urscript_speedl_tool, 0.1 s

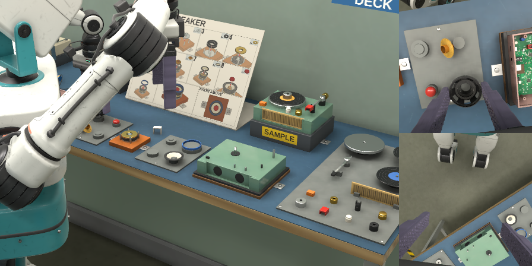R -79 564 1339, 0 100 0, -23 0 97, 128. L -305 814 1808, 0 100 0, -83 0 56, 57. Camera 1684, 0 45 89, 100 0 0

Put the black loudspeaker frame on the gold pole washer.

speedl(in_tool([0.000, 0.000, 0.000, 0.00, 0.00, 0.00]), a=5) # right
rq_move(0) # right
speedl(in_tool([0.056, -0.155, -0.057, 0.00, 0.00, 0.00]), a=5) # left
rq_move(148) # left
